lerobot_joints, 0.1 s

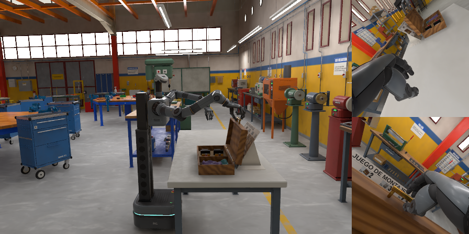R joints 58 61 -4 53 62 -70 -16, 710 -575 1134, 27 1 -96, 96 4 27, 24, tips 17 26 124, 25 67 125, 6 67 125, -13 40 66. L joints 72 102 -74 116 135 -42 -47, 527 272 995, 9 -15 -98, -49 85 -17, 34, tips 17 -22 124, 26 -72 124, 6 -72 124, -13 -40 67. Torso joints 621. Base. Camera 440 -2445 1429, -9 98 -15, 100 9 -3
{"right_j1.pos": 57.7, "right_j2.pos": 61.1, "right_j3.pos": -4.3, "right_j4.pos": 53.2, "right_j5.pos": 61.8, "right_j6.pos": -70.4, "right_j7.pos": -16.0, "right_grip.pos": 25, "right_thumb_x.pos": 16.8, "right_thumb_y.pos": 26.1, "right_thumb_z.pos": 123.7, "right_index_x.pos": 25.3, "right_index_y.pos": 67.0, "right_index_z.pos": 124.7, "right_middle_x.pos": 5.6, "right_middle_y.pos": 67.1, "right_middle_z.pos": 124.6, "right_ring_x.pos": -13.1, "right_ring_y.pos": 39.8, "right_ring_z.pos": 66.2, "left_j1.pos": 71.8, "left_j2.pos": 101.6, "left_j3.pos": -73.7, "left_j4.pos": 116.1, "left_j5.pos": 135.1, "left_j6.pos": -42.2, "left_j7.pos": -46.8, "left_grip.pos": 35, "left_thumb_x.pos": 17.1, "left_thumb_y.pos": -21.8, "left_thumb_z.pos": 123.5, "left_index_x.pos": 25.9, "left_index_y.pos": -72.4, "left_index_z.pos": 124.2, "left_middle_x.pos": 5.6, "left_middle_y.pos": -72.2, "left_middle_z.pos": 124.1, "left_ring_x.pos": -13.1, "left_ring_y.pos": -40.2, "left_ring_z.pos": 66.9, "t1.pos": 621.4, "forward.pos": 0.0, "left.pos": 0.0, "turn_left.pos": 0.0}

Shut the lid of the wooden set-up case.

{"right_j1.pos": 57.2, "right_j2.pos": 60.7, "right_j3.pos": -4.3, "right_j4.pos": 53.1, "right_j5.pos": 61.8, "right_j6.pos": -69.7, "right_j7.pos": -16.2, "right_grip.pos": 25, "right_thumb_x.pos": 16.7, "right_thumb_y.pos": 26.2, "right_thumb_z.pos": 123.7, "right_index_x.pos": 25.4, "right_index_y.pos": 66.9, "right_index_z.pos": 124.7, "right_middle_x.pos": 5.6, "right_middle_y.pos": 67.7, "right_middle_z.pos": 124.6, "right_ring_x.pos": -13.3, "right_ring_y.pos": 39.8, "right_ring_z.pos": 66.3, "left_j1.pos": 71.8, "left_j2.pos": 101.6, "left_j3.pos": -73.7, "left_j4.pos": 116.1, "left_j5.pos": 135.1, "left_j6.pos": -42.2, "left_j7.pos": -46.8, "left_grip.pos": 36, "left_thumb_x.pos": 17.2, "left_thumb_y.pos": -21.5, "left_thumb_z.pos": 123.5, "left_index_x.pos": 25.4, "left_index_y.pos": -72.5, "left_index_z.pos": 124.2, "left_middle_x.pos": 5.6, "left_middle_y.pos": -72.2, "left_middle_z.pos": 124.1, "left_ring_x.pos": -13.3, "left_ring_y.pos": -39.9, "left_ring_z.pos": 66.3, "t1.pos": 621.4, "forward.pos": 0.0, "left.pos": 0.0, "turn_left.pos": 0.0}
